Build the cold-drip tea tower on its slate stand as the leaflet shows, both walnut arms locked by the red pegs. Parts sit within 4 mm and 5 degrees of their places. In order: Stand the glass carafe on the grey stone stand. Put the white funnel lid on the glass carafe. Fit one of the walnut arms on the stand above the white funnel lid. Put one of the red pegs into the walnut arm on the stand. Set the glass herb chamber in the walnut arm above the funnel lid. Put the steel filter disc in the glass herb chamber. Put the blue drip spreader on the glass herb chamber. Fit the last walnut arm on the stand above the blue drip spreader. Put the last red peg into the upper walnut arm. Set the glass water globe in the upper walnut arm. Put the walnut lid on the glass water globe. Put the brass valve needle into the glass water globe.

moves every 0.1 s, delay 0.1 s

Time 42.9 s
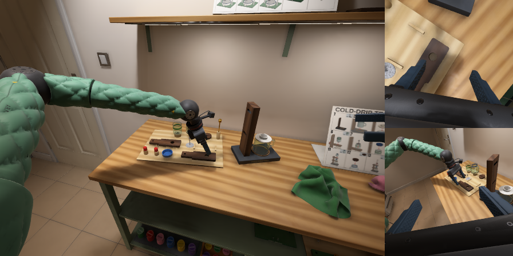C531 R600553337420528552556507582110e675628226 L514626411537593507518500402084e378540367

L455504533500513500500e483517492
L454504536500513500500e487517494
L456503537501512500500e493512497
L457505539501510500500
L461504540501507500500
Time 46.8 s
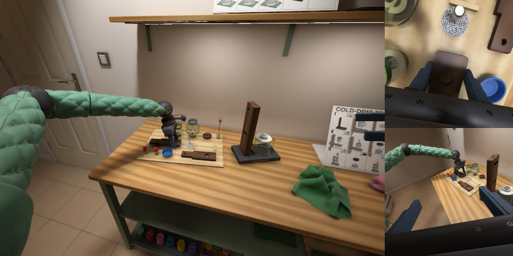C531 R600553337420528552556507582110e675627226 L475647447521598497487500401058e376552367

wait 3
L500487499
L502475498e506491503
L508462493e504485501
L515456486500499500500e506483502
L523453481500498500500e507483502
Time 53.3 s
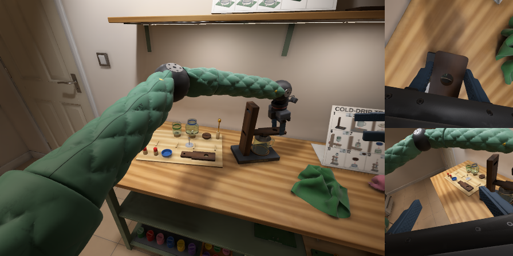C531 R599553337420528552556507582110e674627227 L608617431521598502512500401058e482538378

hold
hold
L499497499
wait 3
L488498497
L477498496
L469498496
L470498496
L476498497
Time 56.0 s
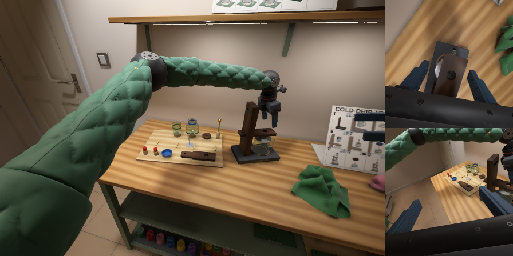C531 R599553337420528552556507582110e674627227 L597601435529595506522500402075e465530380

L503453536503489489500e507493497
L495454536504489490500e502493498
L482457535504489490500e490495500
L471461534504489490500
L459471529504489491500
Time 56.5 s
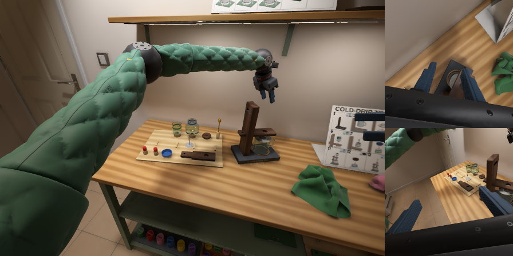C531 R599553337420528552556507582110e674627227 L592579454543588519540500408048e457523379

L453478523504490492500
L447486516504492493500
L444493511504493494500
L443498505503495496500e452502498
L442502502501497497500e453504497
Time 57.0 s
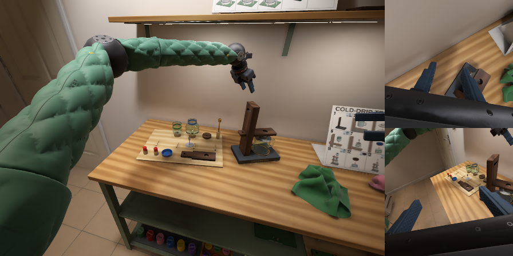C531 R599553337420528552556507582110e675627226 L567573462549581531553501415048e431520378

L441506499e454507496
L442509497
L443510494
L445511492
L444513490
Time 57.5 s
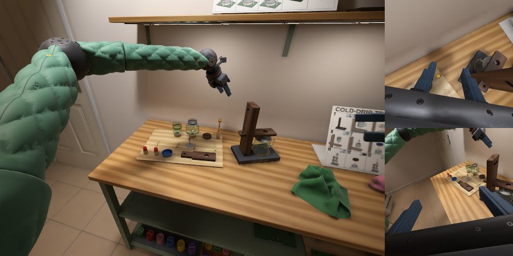C531 R600553337420528552556507582110e675628226 L541578461550581532554500416048e409522375

L446515489e460513489
L445517488e460513487
L446518487e461514486
L446519486
L448519485
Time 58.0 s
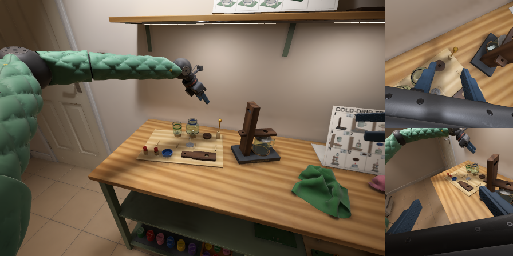C531 R600553337420528552556507582110e675628226 L511588454550581532553500416048e379528365

L449521484
L449522482
L451523481e465517479
L450524480e466516477
L452524480
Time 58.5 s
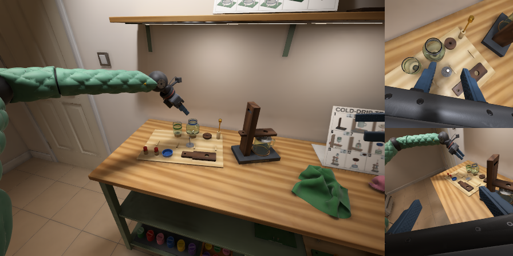C531 R600553337420528552556507582110e675628226 L486600446550581531553500415048e358537352

L453525479
L454526478
L455527476
L457528475
L457529474e474517471
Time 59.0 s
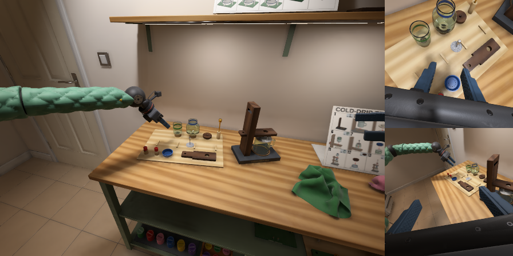C531 R600553337420528552556507582110e675627227 L465612436550581531553500415048e344545340

L460529473e476516471
L462529473e478516471
L469525476e483513476
L478518482
L489509489
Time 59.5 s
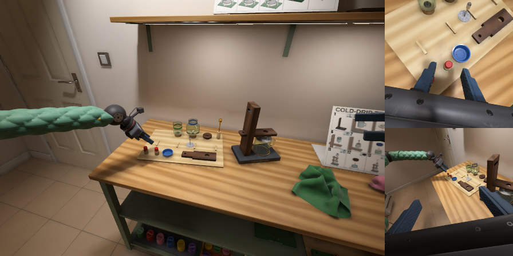C531 R600553338420528552556507582110e676628227 L446626424550581531553500415048e330554323

L497503495
hold
hold
hold
hold
L501497499
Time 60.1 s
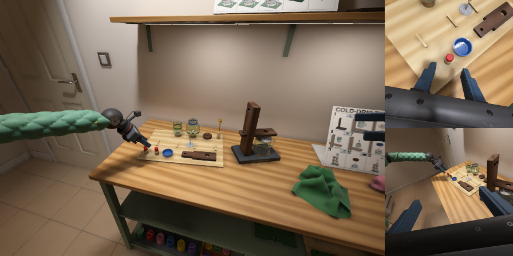C531 R600553338420528552556507582110e676628227 L444629422550581531553499415048e328556319

L502497499
hold
hold
hold
L507509502501500500500
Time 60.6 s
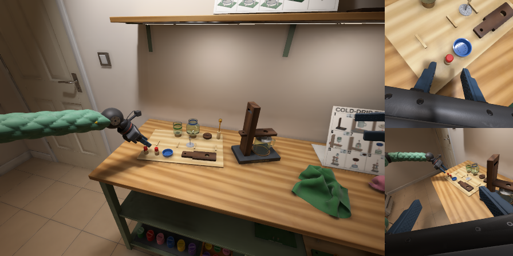C531 R600553338420528552556507582110e676628227 L445628423550581531553499415048e328556320

L513520505
L516525507
L514522507
L512518506
L509513504
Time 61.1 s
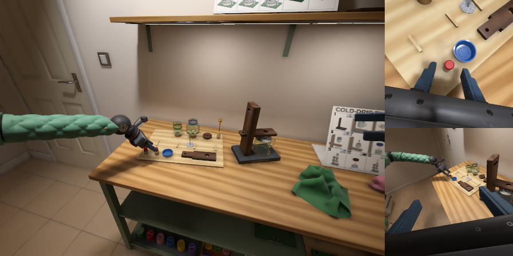C531 R600553338420528552556507582110e676628227 L450639426550581531553500415048e333555327

L506506502
hold
hold
L500498499500500500460
L500499499500500501460
L500499499500500501460
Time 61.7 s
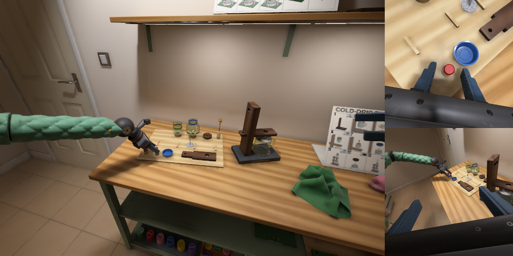C531 R600553338420528552556507582110e676628227 L452641427550581532553500415048e335555330

L501498499500500500464
hold
hold
hold
hold
L500487498
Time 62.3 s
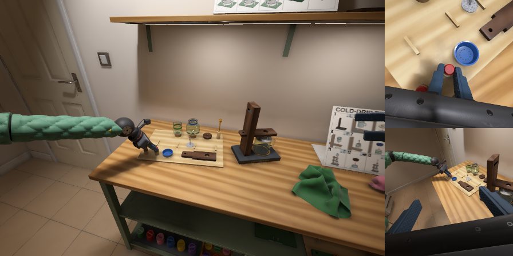C531 R600553338420528552556507582110e676628227 L452642427550581531553500415019e335555330

L500476498
L502470499e500492500
L507473498500501500500
L521473498500505500500
L536475497500508500500
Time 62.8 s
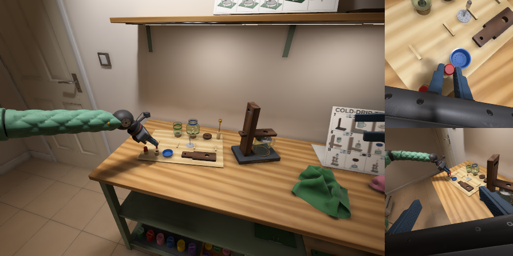C531 R600553338420528552556507582110e676628227 L454631427550581531552500415019e334554329

L549475497500509500500e529485534
L555477497500509500500e533483537
L557477497500509500500e535483537
L557479496500508500500e538484537
L557481496501507500500
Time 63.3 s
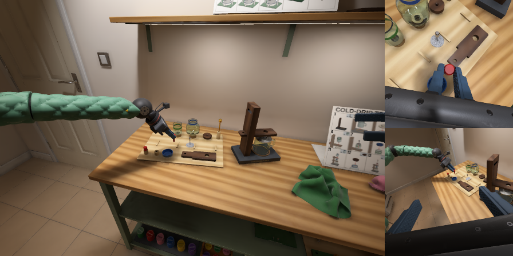C531 R600553338420528552556507582110e675628227 L480620426554581522538500408019e346546342

L557481497501507500500
L558482498500508499500e545488535
L559483498500508499500
L558483498500507500500
L558484497500507500500
